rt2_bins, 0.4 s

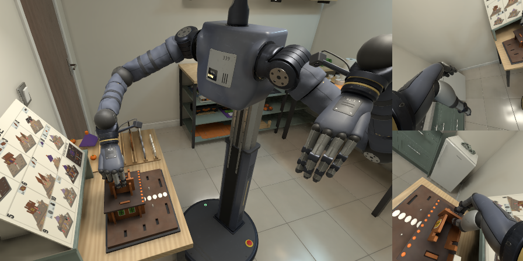R 529 -51 166, 0 3 -100, 41 91 3, 2, tips 15 38 124, 23 55 126, 6 55 125, -10 42 56, -22 41 51. L 288 426 448, 0 0 -100, -100 0 0, 96, tips 15 12 123, 21 -106 124, 4 -106 125, -13 -107 122, -28 -104 102. Base. Camera 720 514 731, -58 -61 -54, -73 68 3

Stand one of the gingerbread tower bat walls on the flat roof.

0 128 128 120 128 128 128 255 128 128 128 128 128 128 128 128 128 128 128 128 128 128 128 128 128 128 128 128 128 0 128 128 128 128 128 128 128 128 128 128 128 128 128 128 128 128 128 128
